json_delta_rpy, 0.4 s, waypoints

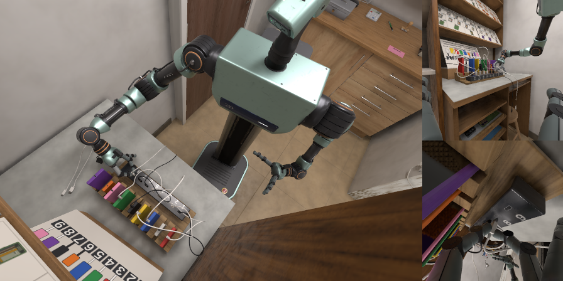R 470 -335 939, 7 69 -72, -84 -35 -42, 47, tips 0 -10 144, 12 104 128, -12 6 143. L 165 170 947, 56 -80 20, -81 -58 -5, 126, tips 0 96 132, 12 -103 128, -12 -103 128. Base. Camera 571 8 1848, -43 -11 -90, -48 87 12

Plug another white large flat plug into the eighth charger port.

{"right": {"position": {"x": 2.5, "y": 1.3, "z": -3.7}, "rotation": {"roll": 0.9, "pitch": 1.9, "yaw": 0.0}, "grip": 0.26, "thumb": {"thumb_x": 0.0, "thumb_y": 12.0, "thumb_z": -6.0}, "index": {"index_x": 0.0, "index_y": 0.0, "index_z": 0.1}, "middle": {"middle_x": 0.0, "middle_y": -13.8, "middle_z": -6.7}}, "left": {"position": {"x": -0.1, "y": 0.0, "z": 0.0}, "rotation": {"roll": -0.1, "pitch": -0.1, "yaw": 0.0}, "thumb": {"thumb_x": 0.0, "thumb_y": -0.1, "thumb_z": 0.1}, "index": {"index_x": 0.0, "index_y": -0.1, "index_z": -0.1}, "middle": {"middle_x": 0.0, "middle_y": -0.1, "middle_z": -0.1}}, "base": {"forward": 0.0, "left": -0.2, "turn_left": 0.0}}
